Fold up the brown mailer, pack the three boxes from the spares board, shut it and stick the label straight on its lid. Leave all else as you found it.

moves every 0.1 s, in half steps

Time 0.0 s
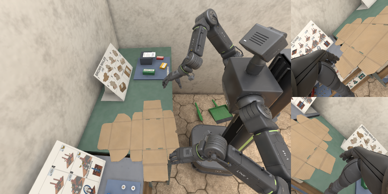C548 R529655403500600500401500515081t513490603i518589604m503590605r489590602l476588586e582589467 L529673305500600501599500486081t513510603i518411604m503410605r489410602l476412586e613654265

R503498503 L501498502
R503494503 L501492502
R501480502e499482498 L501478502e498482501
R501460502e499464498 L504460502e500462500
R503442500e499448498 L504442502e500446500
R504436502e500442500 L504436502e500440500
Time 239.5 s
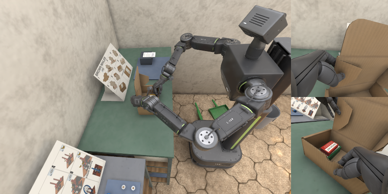C548 R508695425505591460401499487000t513534605i517545606m504543604r490540602l477540592e569642509 L473669400498561579600500503000t512468602i517456605m506454604r490452601l477457592e554652317

Lt503477489i499517491m497510494
L501500502499502498500t501492497i500506497m500503498r500501500
L501500502499504498500t500501500i501500500m501500500r500499500
L503500500499506498500t500501500i500499500m502499500l500498500
L502500499500508500500i500501500m502501500l500499500
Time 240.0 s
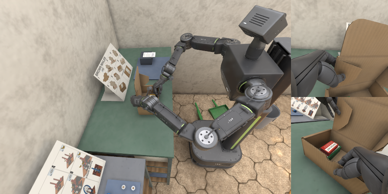C548 R508695425505591460401499487000t513534605i517545606m504543604r490540602l477540592e569642509 L473669400500562579600500501005t512470602i518454605m508453605r490451601l477457592e554652317

Rt496522490m500496498 Li499500500m501500500r500499500l500498500
Rt496517493i500489495m500497498r501496498 L502498499500506500500t500503500i500495500m500497500r500496500l500495500
R503508500502504499500t499506498i500496499m500499500r500499499 L502498496500506500500t500507501i500490499m500493500r500493501l500487500
R503504500502508499500t500499500i500501500m500501500r500501500l500501500 L501498494500506500500t501505501i500491499m498496500r500496501l500492500
R503502500500510500500t500499500i499501500m500502500r500501500l500502500 L501498492500506500500t501509502i500492500m498494500r500494501l500491500
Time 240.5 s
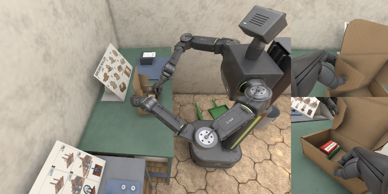C548 R508696425504592460401500489000t514532605i517546606m504544604r489541602l477541592e568642509 L473669399503562579600500496018t512477604i518446604m507446605r489445601l477446592e554652317

R503498500499510498500t499500500i499500500m501500500r500499500l500501500 L501496489t501507501m498497500r500497501l500493500
R503494500499510498500m500501500r501500500l500501500 L506494485500504500500t501511501i500494501m498493500r500494501l500491500
R503492500500510500500t500498499i500502499m500502500r500502500l500503500 L505490478498502501500t501506500i500498500m498497500r500498500l500495500
R503492500t500492499i500509499m500509500r500510500l500512500 L507488465494498508500t502509500i500494500m498494500r500494500l500494500
Rt500486498i500513499m500514501r500519499l500518500 L506486451487494516500i500496500
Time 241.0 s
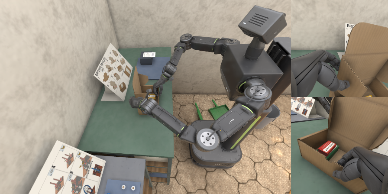C548 R508695425502591460400500495009t513528605i517550605m504550604r489547602l477548592e568643509 L473668395503563578600501495038t513489605i518439605m504439605r489439602l477437592e555652315

Rt499488499i501511500m500511501r500515500 L507484437479490525500t500501500
Rt499494500 L508478428474488532500t499498500i500497500m500497500r500497500l500497500
Rl500504500 L506460435469492534500t499496500
R502494499 L505438449463496534500m500498500
R503460500 L501412470458502530500t500498500
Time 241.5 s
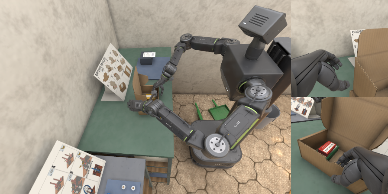C548 R508694425502592460400500495027t512519604i518559605m504558605r489559602l477561592e568643509 L473662383485575565598521498040t513488605i518435605m504435605r489435602l477433592e560648307

R504428507 L499394490455506527500t500497500i500502500m500501500r500501500l500501500
R511418541497494500500 L497382503452508524500t500491499i500504500m500503499e476428518
R520434580497488500500t500498500i500502500m499502500r500502500l500502500 L498378517453510521500t500498500i500502500m500502500r500502500
R527470616497484500500 L499382545450506515500t500494499i500503500m500502500r500503500l500503500
R527496632497482500500e588486580 L502390577448504510500t501484496i499509498m500505499r500505500l500505500
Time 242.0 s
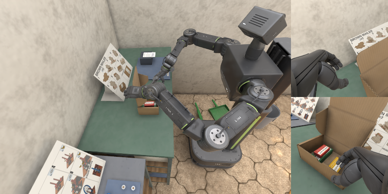C548 R510683436504591459401500490029t512518604i518560605m503560605r489561602l477563592e575637516 L472641384476588541593533485031t513481604i518438605m504437605r489437602l477435592e556635310

R519508604m500501500e567488559 L502402605447500505500t499500500i500501500m500501500r500504500l500504500
R513508565e540490532 L504418620449496501500t501488497i500507499m500504499
Re515496511 L503446625459494501500t499508502i500497501m500501501
R504500507 L503472625469494500500t500503502i500500501r500502500l500502500
L503494628476494499500t500503501i500499500e471456631
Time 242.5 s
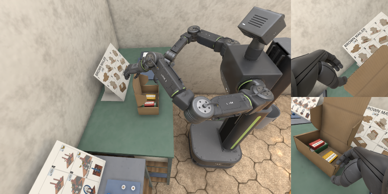C548 R512685446506591458401500485030t512518604i518561605m503560605r489561602l477563592e584636523 L472630406475596514594528478024t513478604i518442605m504441605r489441602l477439592e546621333

L503504622480496498500t501490498i500506499m500503499e482454625
L504506593487496500500t500501500i500501500m500501500e490462594
Le496478555
L502502522i500497501
hold
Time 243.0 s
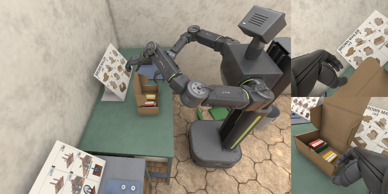C548 R512685447506591458401500485030t512518604i518561605m503560605r489561602l477563592e584635523 L472630420475597506594526478023t513478604i518443605m504442605r489442602l477440592e544614349

hold
hold
hold
hold
L503500497
R502500496
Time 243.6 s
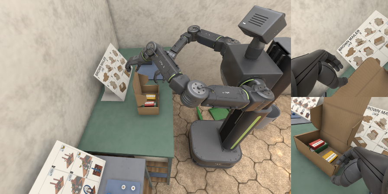C548 R512685447506591459401500485030t512518604i518561605m503560605r489561602l477563592e584635523 L472631420475597506594526478024t512479604i518443605m504442605r489442602l477440592e544614349

hold
hold
hold
R503506497 L500524497
R503516497 L500548497500502500500t500498500i500502500m500503500r500502500l500503500
R503522497 L500566497t501492498i500504499m500502499
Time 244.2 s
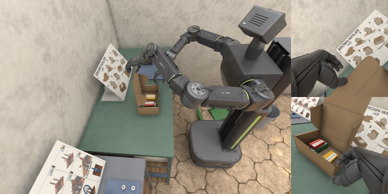C548 R513685446506591459401500485030t512518604i518561605m503560605r489561602l477563592e583635523 L472633420475597506594526478024t512479604i518443605m504442605r489442602l477440592e544616349

R503524497 L500568497t500498500i500502500m500502500
R502518499 L500566497t501491498i500505499m500502499
L502564499t499502501i500501500m500501500r500502500l500503500e495530494
L502562499t500499500i500501500r500503500e496528493
L500560497t501491497i500505498m500503499r500503500e498524491
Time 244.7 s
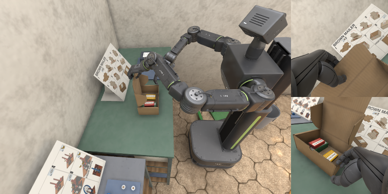C548 R512687446505591458401498485030t512518604i519560605m503560605r489561602l477563592e584636523 L472646420475597506594526477015t513474604i518447605m504445605r489445602l476445592e543622347

R503514497 L500544497t500501500i500499500m500501500
Ri498501501 Lt501491498i500504499m500502500
Lt501485494i500507498m500504499r500503500l500503500
Lt503477489i499513495m500506497r500501500l501500500
Ri498501501 Lt502481490i499510496r500503500l500503500
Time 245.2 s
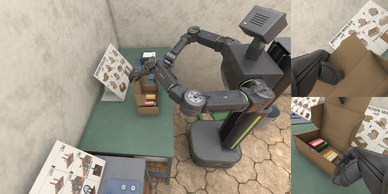C548 R512687446504591458401498485030t512518604i518560605m503560605r489561602l477563592e584636523 L472651420475597506594526477000t514464601i518452603m504450603r489449602l477447592e542624346

Lt501486494i499509497m500503499r500504500l500504500
Ri498502501 Lt501490496i500508498
Lt501492497i500506498m500500501
Ri498502501 L497498500t500497499i500504499m500499501
Lt499500500i500502499m500498501
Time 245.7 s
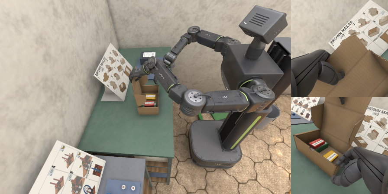C548 R512687446504591458401498485030t512518604i518560605m503560605r489561602l477563592e584636523 L472651420475597506594526477000t514465602i517452604m504452603r490453602l477451592e542624346

Lt499502501i500501500m500497501
Lt499503501i501500500m500497501
Lm500499501r500501500l500501500
Ri498503500 Lt500502501i500499501m500499501
Lt500502501
Li500499501
Lt500503500i500498500r500494500l500494500
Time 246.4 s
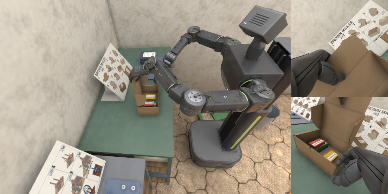C548 R512687446504591458401498485030t512518604i517560605m503560605r489561602l477563592e584637523 L471651420475597506594526477007t513469604i517451605m504449605r490454602l477452592e542624346

Ri498503501 L500502500501500507500t500502500
L501502502504500523500t500502500
L503504500508500538500t500503501i500498501m500499501
L504504502510500546500
L505506503513500549500i500499500
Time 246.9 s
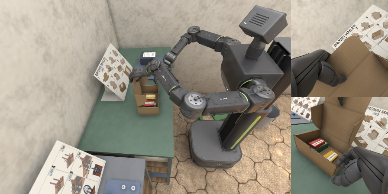C548 R512687446504591458401498485030t512518604i517560605m503560605r489561602l477563592e584636523 L471651420461592509589540478014t513474605i518447606m504448606r489448602l477446592e543627343

L504508505514500551500
L503508503514500554500
L501510504514502554500i500501500
Ri499503501 L499512506512502552500t501498499i500499500m500498499r500498500l500498500e504554486
Ri499503502 L498514504512502552500l500497500e503554495
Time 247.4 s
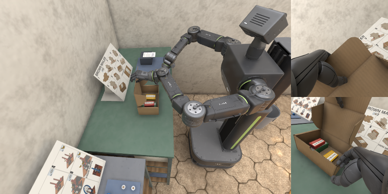C548 R513687446504591458401498485030t512518604i517561605m503560605r489561602l477563592e583637523 L471651420436575515573566482018t512478605i518447605m504448606r489447602l477446592e543636338

L497516505511500548500t501499499i500496500m500496500r500495500l500495500
L495518504509500539500l500495499
L495520504508500532500t502501499i500494500m500495501r500495500l500494499
L494522502507500528500m500496500l501495499
Ri499503500 L493522504508500525500t501503499i500494499m500495500r500496500l501495500
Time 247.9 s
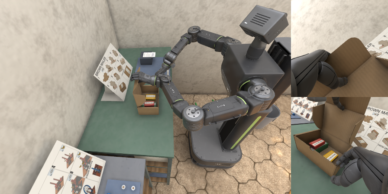C548 R513687446504591458401498485030t512518604i517560606m503560605r489561602l477563592e583636523 L470652421417553519551585487026t513480604i518440605m504442606r489441602l476437591e544643338

L493522501506500523500t500504500i500495499r500497500l502497500
L493522501508500522500t499506501i500495500m500495500r500495500l502496500
Ri499503500 L493522501507500520500i500498501l501496500
L494522502507500518500t500506501i500497501m500495500r500494500l500494500
L494522502504502515500r500496500
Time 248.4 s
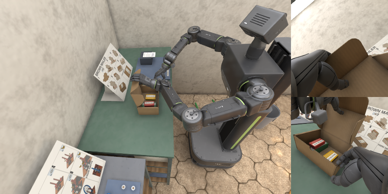C548 R512687446504591458401498485030t512518604i518561605m503560605r489561602l477563592e583637523 L469655422411541521539591490039t512486605i518434606m504435606r489435602l478430591e544649340

L496522501504502515500t500504500i500497500m500495500r500495500l500497500
L494522499503500513500t500504500i500497500l500497500
L493522501505500512500t500504500i500497500m500496500r500496500l500497500
Ri499503501 L493522501505500512500t500504500i500496500m500496500r500496500l500497500
L493522501503500510500t500504500i500496500m500496500r500496500l499494498
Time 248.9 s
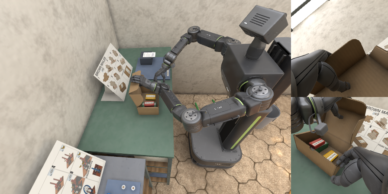C548 R512687446504591458401498485030t512518604i518561605m503560605r489561602l477563592e583637523 L468658422408533522532594491050t513492605i518430606m504429606r489429602l477424591e545653341

L494522499503500510500t500504500i500495500m500496500r500496500l500496499
L494522499504500507500t500506500i500495500m500495500r500495500l500497499e500510513
L497522500504500507500i500496500m500495500l500498499
L497522500t500506500i500495500m500494500r500495500l501498499
L497522500502500506500r500496500
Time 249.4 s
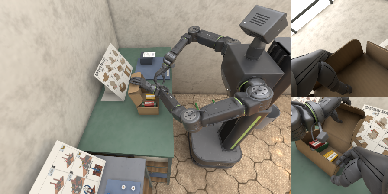C548 R512687446504591458401498485030t512518604i518561605m503560605r489561602l477563592e583636523 L468661422406527522526596493064t512499605i518423606m504422606r489422602l477420590e545655343

Ri498503501 L496522501t500505500i500495500m500495500r500495500l500495497
L494522499502500506500r500496500
L494518499
L496514498
Ll499497498
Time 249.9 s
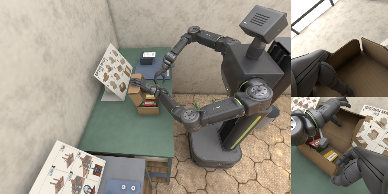C548 R512687446504591458401498485030t512518604i518561605m503560605r489561602l477563592e583636523 L468664422406524523523597494074t512504605i518418606m503418606r489417602l477417588e546657344

hold
Lt500499500l499498499
Lt500489502i500505501m500503500l499500500
Lt501479502i499510502m500506500
Lt501479501i499511501l500501500
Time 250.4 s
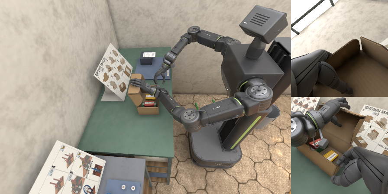C548 R512687446504591458401498485030t512518604i518561605m503560605r489561602l477563592e583636523 L468664422406524523523597494068t513500606i518420606m504419606r489417602l477418589e546658344

Lt500489500i500504500m500502500l500499500
Ri499503501 Lt500498499i500501499r500506500l500502501
Lt500500499i500501500m500501500r500508500
Lt500502499i500501500r500508500l500501500
Lt499503499i500501499r500505500
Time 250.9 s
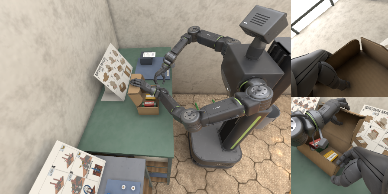C548 R513687446504591458401498485030t512518604i518561605m503560605r489561602l477563592e583636523 L468664422406525523524597494053t513489606i517424607m504423606r489424602l477421590e546657344

L502494499499500493500t499504499r500504500l500501500
L513476497496500477500m500502499r500504500l500501500
L525464495492500462500i500502500m500503500r500502500
L539458494490500454500t500510500i500495500m500496500r500492500l499495498e496446454
L550458495489500452500t500511500i500492500m500492500r500489500l500493497e495440460
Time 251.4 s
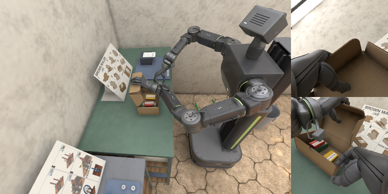C548 R512687446504591458401498485030t512518604i518560605m503560605r489561602l477563592e584636523 L470661422409536522535593492055t513493605i517426605m504426605r489428602l478425592e545653340

Ri498504501 L544470497492502462500l500492497
Ll500494497
Ll499494497
Ll499493497
Ll498493497
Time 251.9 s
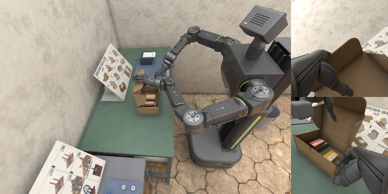C548 R512687446504591458401498485030t512518604i518560605m503560605r489561602l477563592e584636523 L476657421418554520552584487074t513504605i517418605m504417605r489417602l477418589e545647336

hold
R500500500500500500500
Ll499498499
hold
Ri499505501 Ll499500500
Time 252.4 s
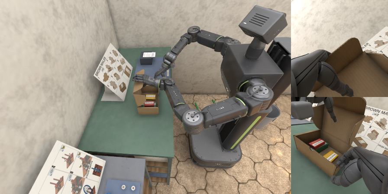C548 R512687446504590457401497485030t512518604i517560606m503560605r489561602l477563592e584636523 L476658421418554520552584487074t513504605i517418605m504417605r489417602l475411585e545647336

Ll500501501
Ri500505500 Ll501502501
R502508499502500499500 L514492498499500493500l501502501
R503516500503500495500i501503500 L534480497497500484500i500501500m500502500r500501500l501500500
R503518500 L553460495494502474500m500501500r500502500l501501501
Ri500502500 L565442493493504467500t500491501i500505501m500503500r500505500l500501501
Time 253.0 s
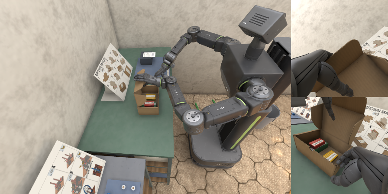C548 R512687446505591458401498485031t512518604i518562606m503560605r489561602l477563592e584636523 L479656421421557520556582487073t513504605i517418605m504418605r489418602l476414587e545645335

L550424495494512461500t500501500i501500500m500501500r501500500l500501500e503426469
Ri499501500e495502497 L526410497497522459500t500498499i500504499m500505500r500504500l500503502e505416472
Ri499500500 L497408500499528459500t500500499i500502499m500505500r500504500l500505502e508412472
Ri498500501 L477412501502532459500i500504500m500505500l500505502e509420482
Ri498499501 L463426502505532459500t500497499i500505500m500505500r500504500l500504502e508432491
